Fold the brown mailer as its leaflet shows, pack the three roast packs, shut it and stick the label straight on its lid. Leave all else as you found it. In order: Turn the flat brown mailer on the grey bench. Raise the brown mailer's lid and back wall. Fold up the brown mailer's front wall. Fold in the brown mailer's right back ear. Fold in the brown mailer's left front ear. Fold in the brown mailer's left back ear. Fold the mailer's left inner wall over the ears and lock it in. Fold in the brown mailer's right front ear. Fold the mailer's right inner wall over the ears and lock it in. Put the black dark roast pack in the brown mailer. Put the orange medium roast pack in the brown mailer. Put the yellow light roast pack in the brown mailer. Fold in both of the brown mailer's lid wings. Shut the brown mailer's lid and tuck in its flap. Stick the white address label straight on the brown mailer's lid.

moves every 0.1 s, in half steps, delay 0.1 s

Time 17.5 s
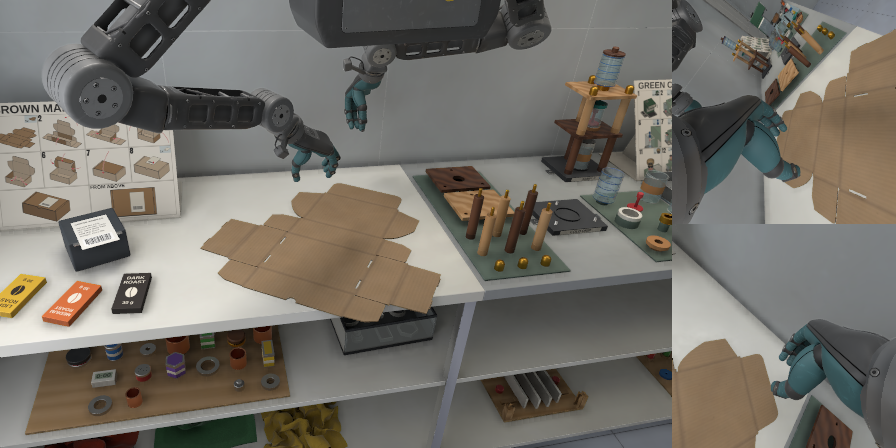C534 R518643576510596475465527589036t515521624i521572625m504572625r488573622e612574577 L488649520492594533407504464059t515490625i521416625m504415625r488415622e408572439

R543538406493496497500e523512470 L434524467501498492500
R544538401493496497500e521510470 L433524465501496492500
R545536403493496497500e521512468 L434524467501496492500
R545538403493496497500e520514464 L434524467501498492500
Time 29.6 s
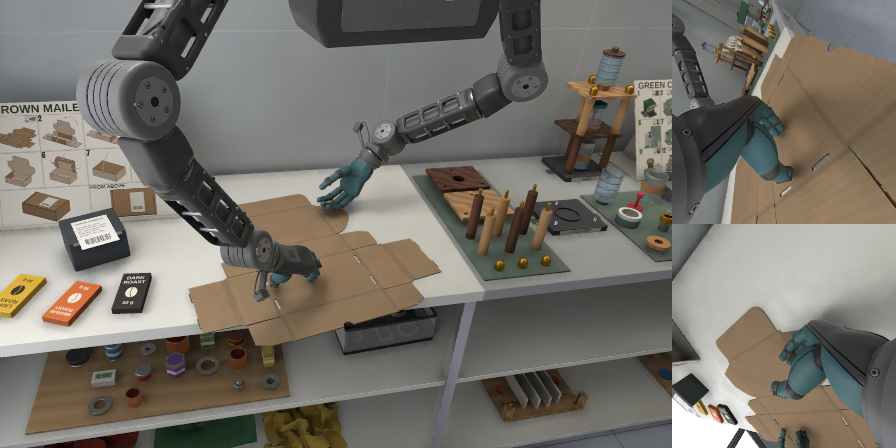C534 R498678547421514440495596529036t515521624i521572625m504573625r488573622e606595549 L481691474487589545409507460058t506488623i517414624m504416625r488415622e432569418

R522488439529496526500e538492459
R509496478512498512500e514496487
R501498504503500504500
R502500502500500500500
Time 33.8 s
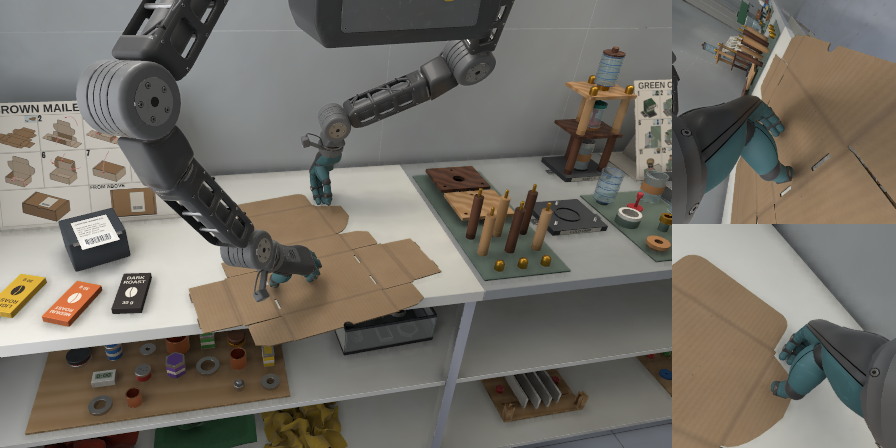C534 R498688557518589458464546581038t515521624i521574626m504575626r488573622e580593568 L481691474487588545409507460058t506488623i517414624m504416625r488415622e432569418

R508502497484500490500i500503500
R506500499478500490500m500500499
R505498503471500487500i499501500m500498499
R505494505467500483500i499499500m500497499
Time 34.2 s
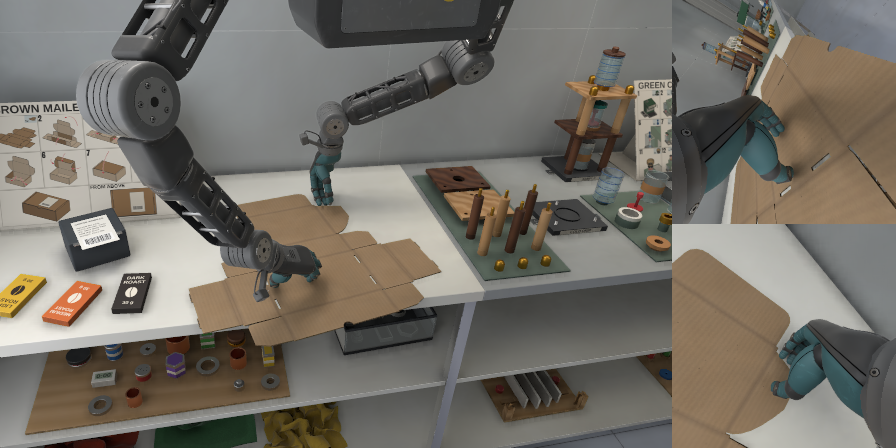C534 R498687555521584450466554577040t515521624i522577626m504575626r488573622e579593568 L481691474487589545409507460058t506488623i517414624m504416625r488415622e432570418

R503488506467500483500i499497500
R503480504471500487500i500495500
R502466502478500490500i500492500
R504460497483498493500i500491499
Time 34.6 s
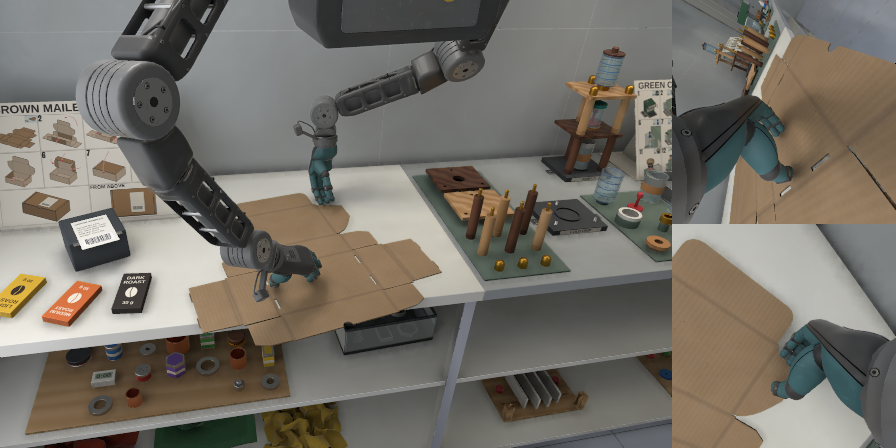C534 R499684556529568433473573563040t515521624i521580626m504573625r488573622e573591571 L481691474487589545409507460058t506488623i517414624m504416625r488415622e431570418

R501470496489498496500i500489499
R503488493i500488499
Ri500488498
Ri501488498
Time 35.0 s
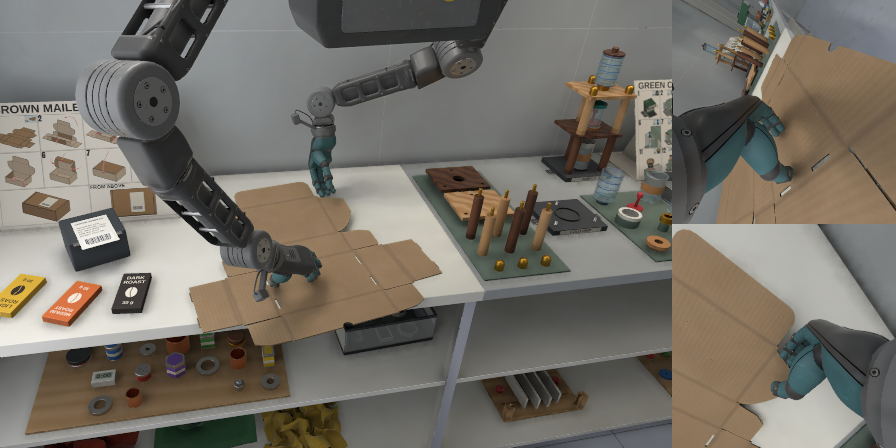C534 R499679557531564430475577559039t515521624i520577626m504573625r488573622e573590572 L481691474487589545409507460058t506488623i517414624m504416625r488415622e431570418

R503500491494498499500
R508498497478490502500i501489498
R510498500461478509500
R511498502457470521500
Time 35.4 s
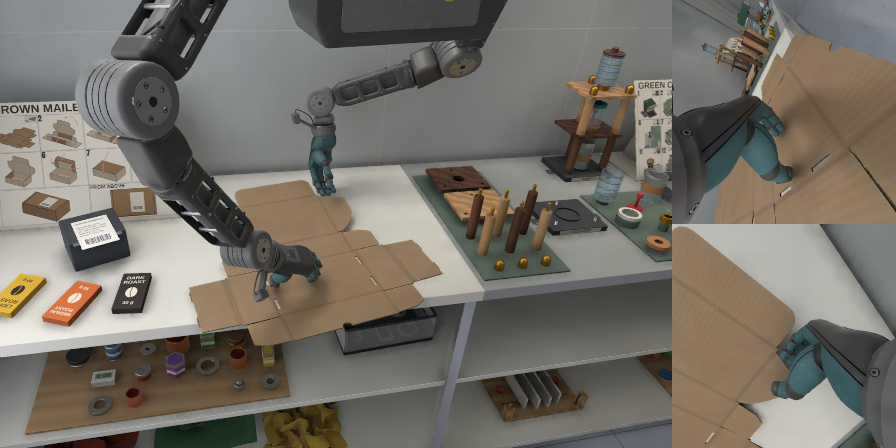C534 R499678557532561427474579555037t515521624i521574625m504573625r488573622e573590572 L481691474487589545409507460058t506489623i517414624m504416625r488415622e431570418

R510500500461468535500
R514502498467474544500
R516506497470486550500i501498500e536508488
R517508495469504548500i501499501e541512481
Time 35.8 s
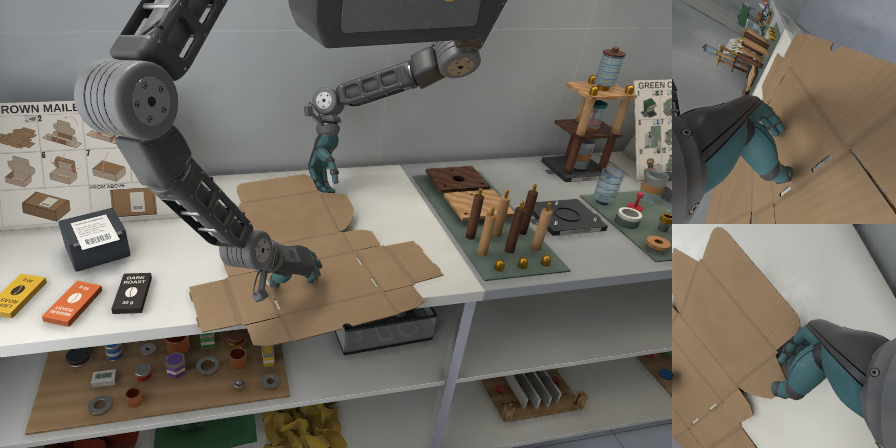C534 R501678559536549420448581527034t515521624i521566624m504573625r488573622e574590572 L481691474488589545408507461058t506489623i518414624m504416625r488415622e431570418

R517508495465520542500i501501501
R515508493461532531500i500503501
R512506490461538519500i500504501
R510504488459540509500i500505501
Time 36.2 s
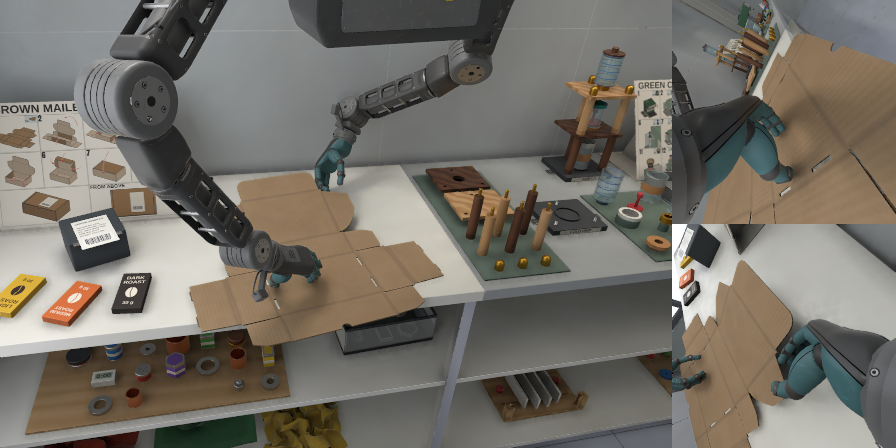C534 R503678559513537408428568518033t515521624i521566624m504573625r488573622e580593567 L481691474488589545408507461058t506489623i518415624m504416625r488415622e431570418

R508502487460542503500i501506502
R506500487461544496500i501507502
R506498485464540492500i501507502
R504498487477526494500i501506501
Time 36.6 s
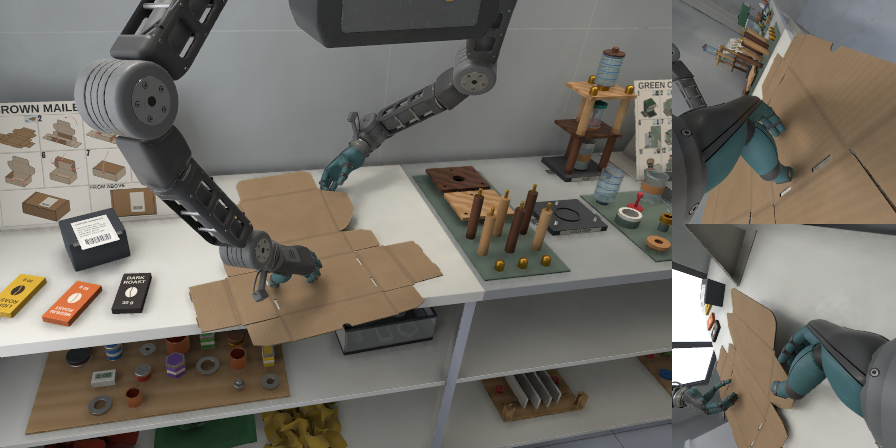C534 R503678558483512402432571521035t515521624i521569625m504573625r488573622e583597560 L481691474488589545408507460058t506489623i518415624m504416625r488415622e431569418

R498498490489510498500i500505500
hold
hold
Ri500498500
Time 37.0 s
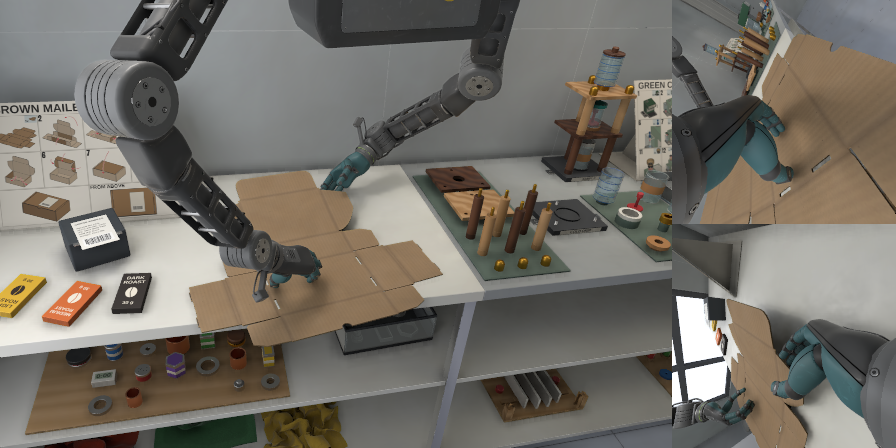C534 R503678556471503404437575521038t515521624i521576626m504573625r488573622e585598557 L481691474488589545409507460058t506489623i517415624m504416625r488415622e431570418

Ri500497500
R503498504i500496500
hold
Ri500496499
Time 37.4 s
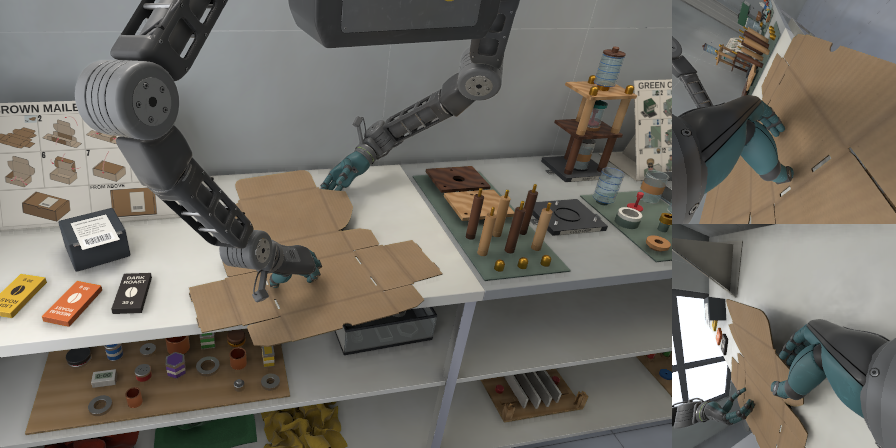C534 R503677557472503404437574521038t515521624i521575626m504573625r488573622e585598557 L481691474487589545409507460058t506489623i517415624m504416625r488415622e431570418

Ri500496499
Ri500496499
hold
R503500504505510491500i500496500
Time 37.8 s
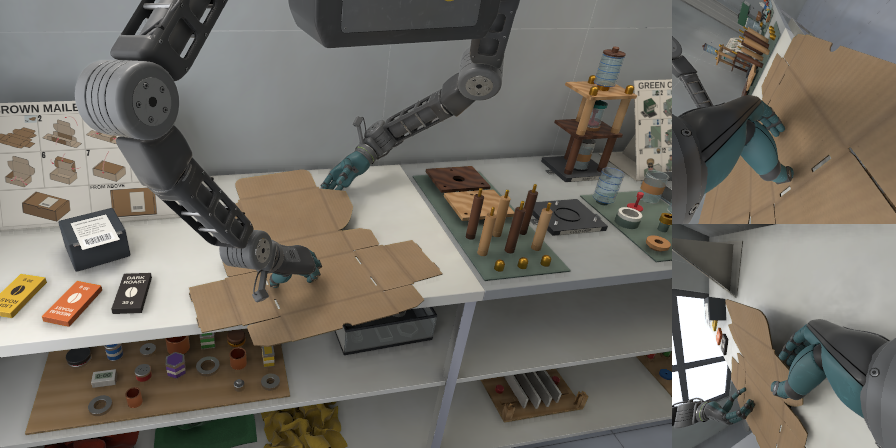C534 R503677557472502404437574521037t515521624i521573625m504573625r488573622e585598557 L481691474487589545409507460058t506489623i517415624m504416625r488415622e431570418

R502498502510528476500
R504496497514544465500
R501496494516550463500i500498499e594476492
R495496497506548464500
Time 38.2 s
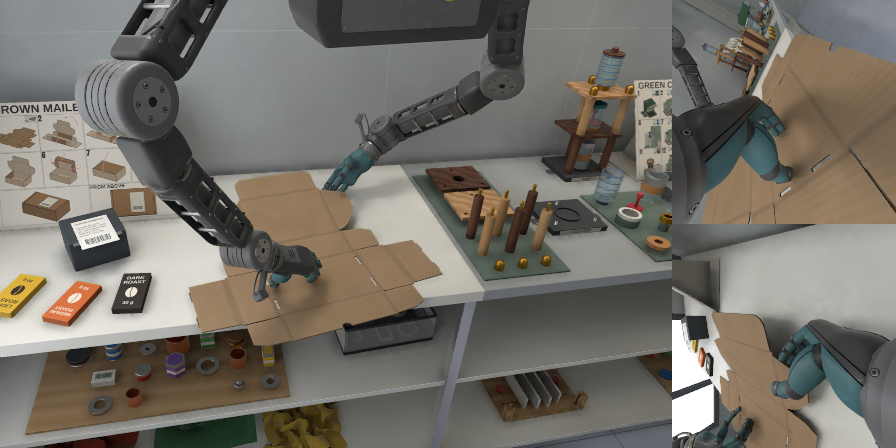C534 R502678557454516413457582538036t515521624i521571626m504573625r488573622e597596555 L481691474487589545409507460058t506489623i517414624m504416625r488415622e431570418

R490498504489544469500
R487500508477540471500
R485502509471536472500i500501501
R487502508469534475500i500502501
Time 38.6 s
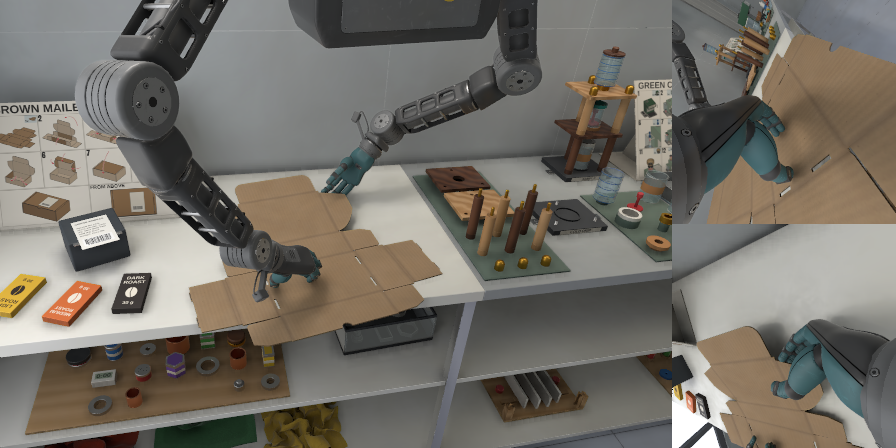C534 R500678557435522427488591539036t515521624i521570625m504573625r488573622e605593555 L481691474487589545409507460058t506489623i517415624m504416625r488415622e431570418

R488506504470530479500
R494506491475526486500m500498500
R498502478485520494500
R509500460499512506500
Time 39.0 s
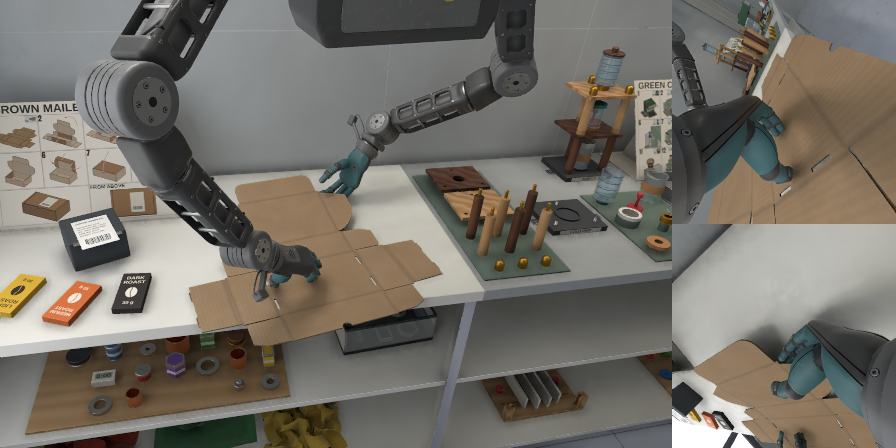C534 R497679557424518438506597522036t515521624i521572626m504573626r488574622e603594555 L481691474487589545409507460058t506488623i517414624m504416625r488415622e431570418

R517498444511506518500r500499500
R524492425525500528500r500498499
R529484408539496536500m500499499
R527484420538496532500
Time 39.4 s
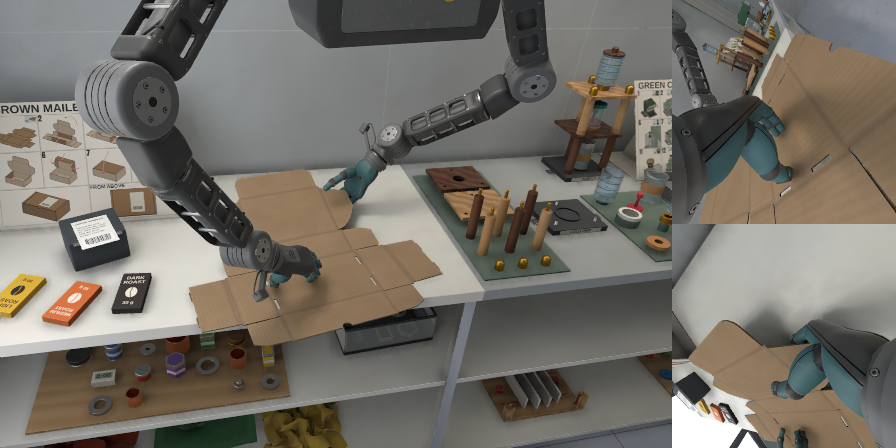C534 R500677545420514442493594532037t515521624i521572626m504573626r488573621e610594547 L481691474487589545409507460058t506489623i517414624m504416625r488415622e431570418

R517492455521498519500r500499500
hold
hold
hold
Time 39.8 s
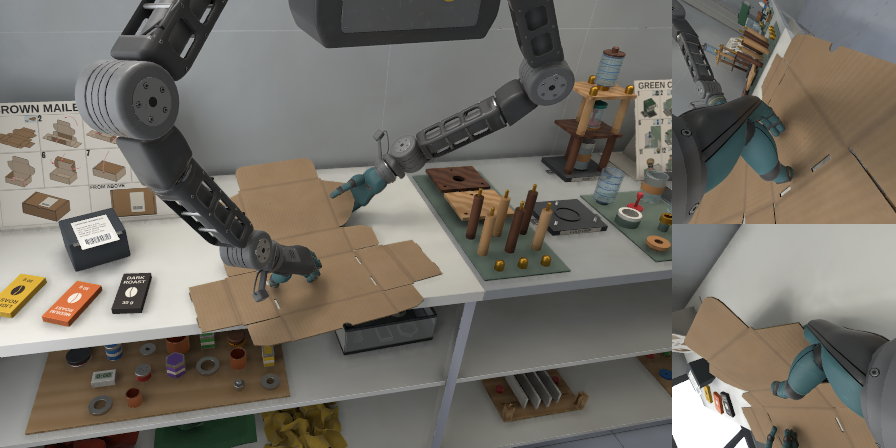C534 R503676536419512443482588545037t515521624i521573626m504573625r488573621e616593539 L481691474487589545409507460058t506489623i517414624m504416625r488415622e431570418

R500498502504498501500t500511500m500500501r500501500
R502496502509498503500m500501500
R504488497513500506500t500510500
R505482493520500509500t500499499i500496499m500498499
R506476489526500510500t501506498i500491498m500495499r500499500
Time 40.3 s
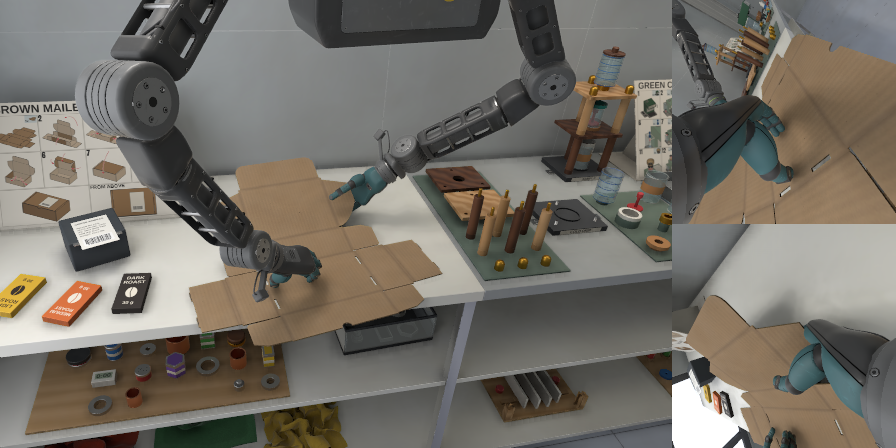C534 R503675536419514443479584550027t515532624i521574626m504574625r488573621e618592538 L481691474487589545409507460058t506489623i517414624m504416625r488415622e431570418

R508472485528500511500t502516494i499485496m500492498r500498500
R511468480531500513500t502523491i499482496m500491498r500496500
R512470478533500515500
R514472475533500515500t501510496i500488497m500494499r500497499e516482534
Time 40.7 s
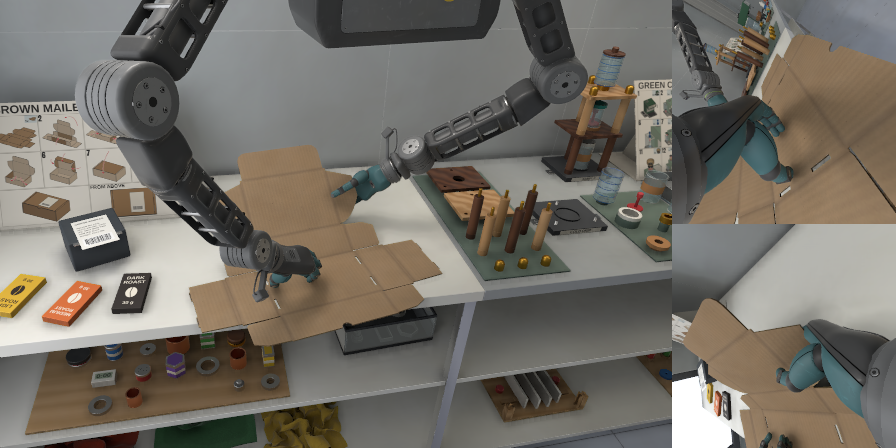C534 R504670533418518446474572564005t517546619i520564624m504566623r488571621e621590535 L481691474487589545409507460058t506488623i517414624m504416625r488415622e431570418

R516472475533500513500i500488496r500497499e514484524
R517472469531500513500t501508497i500487496m500496499e514488502
R516472465531500513500t501509496i500486496m500496499
R516474465524500512500t501510496m500495499r500499500
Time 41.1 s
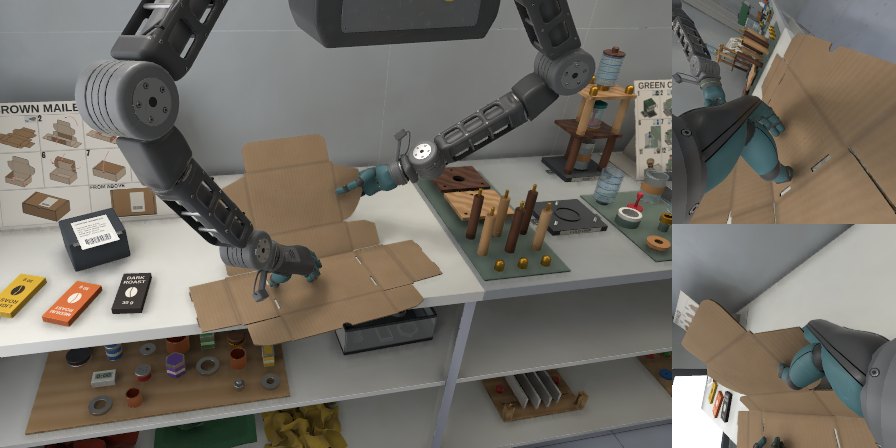C534 R506665527416523451468553579000t517549618i521562624m504562623r488568620e625587539 L481691474487589545409507460058t506488623i517414624m504416625r488415622e431570418

R516474463518500509500t501511495i499486495r500499500
R518478461518500509500t501512495i499486495m501495499r500499500
R519480456522500510500r500499500
R522484452526500512500m500494498r500499500
